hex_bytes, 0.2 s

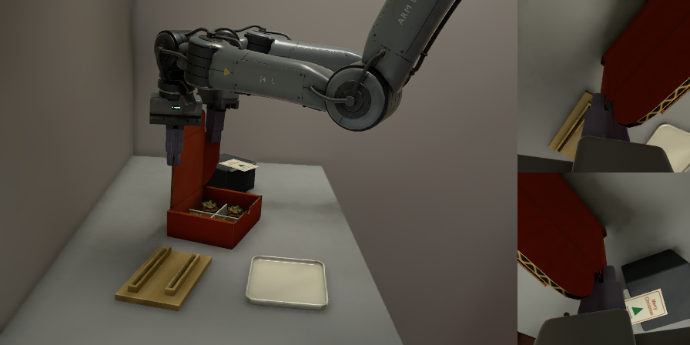R -85 299 1191, -6 100 -2, -67 -2 74, 2. L -148 299 1003, -3 100 6, 98 2 19, 2. Base. Camera 475, 2 30 95, 100 -6 0

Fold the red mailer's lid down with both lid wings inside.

7F57C97FF7D180A9D3FF580683980184780C62EFFF800800800
